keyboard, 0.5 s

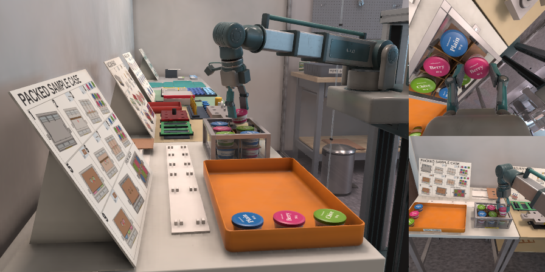R 104 202 1159, 15 97 19, 61 -24 75, 53. Camera 328, 0 24 97, 100 0 0

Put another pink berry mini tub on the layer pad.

> d2 f25 w1 z10
